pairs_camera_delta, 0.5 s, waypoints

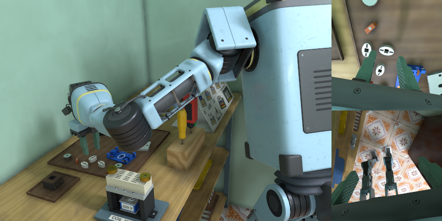R 508 -231 1167, 4 92 40, 98 -11 15, 110. L -261 133 1024, 4 92 40, 63 -33 70, 38. Base. Camera 572, -4 -92 -39

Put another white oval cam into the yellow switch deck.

R: position x=+0 y=+0 z=+0 | L: position x=-1 y=+33 z=+14 rotation rx=-0.1 ry=+0.0 rz=+0.0 | base forward=+0 left=+0 turn_left=+0.0
